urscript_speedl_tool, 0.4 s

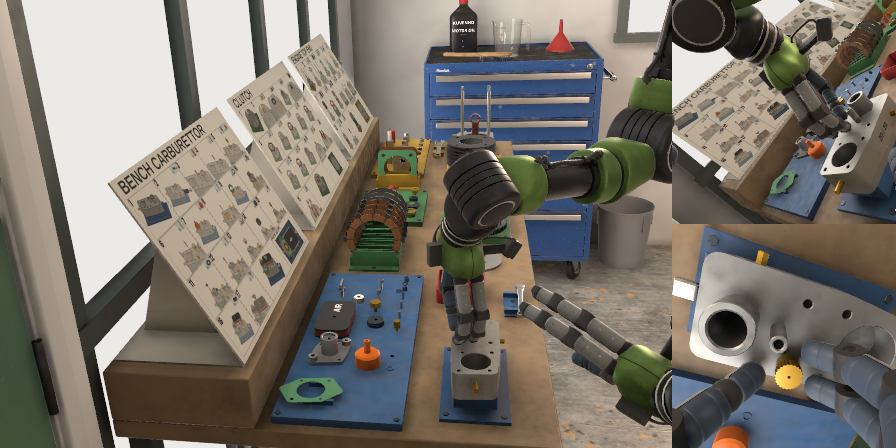R 146 528 905, 0 100 -4, 22 -4 -97, 23, tips 0 -20 146, 12 19 147, -12 20 146. L 236 445 735, -56 -6 82, 50 76 40, 126, tips 0 75 145, 12 -74 147, -12 -74 147. Base. Camera 608, -2 37 93, 100 6 0

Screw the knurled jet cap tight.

speedl(in_tool([-0.003, 0.006, -0.022, 0.00, 0.01, -0.09]), a=5) # right
rq_move(182) # right
set_thumb([0.000, -0.020, 0.000]) # right
set_index([0.000, 0.018, 0.000]) # right
set_middle([0.000, 0.017, 0.000]) # right
speedl(in_tool([0.000, 0.000, 0.000, 0.00, 0.00, 0.00]), a=5) # left
rq_move(0) # left
set_thumb([0.000, 0.000, 0.000]) # left
set_index([0.000, 0.000, 0.000]) # left
set_middle([0.000, 0.000, 0.000]) # left
set_base([0.000, 0.000, 0.000])
